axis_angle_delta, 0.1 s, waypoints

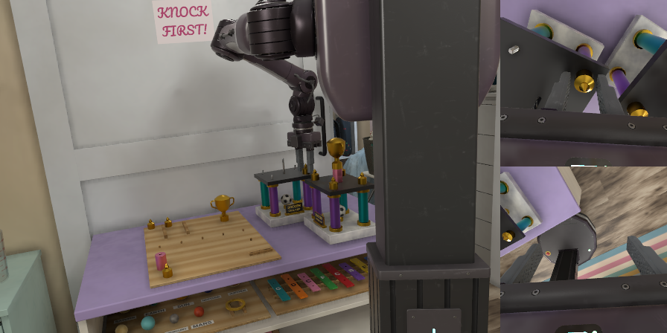R 407 -178 335, 0 0 -100, 0 -100 0, 110. L 537 179 170, 0 0 -100, -71 -71 0, 33. Base. Camera -740 181 459, 97 14 -21, 12 -99 -9

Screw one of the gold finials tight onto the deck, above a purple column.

right position: 0.0 0.0 0.0; rotation: -0.34 -0.93 -0.11 0.1
left position: 0.1 0.0 -0.1; rotation: 0.00 0.00 1.00 26.5
base: 0.0 0.0 0.0
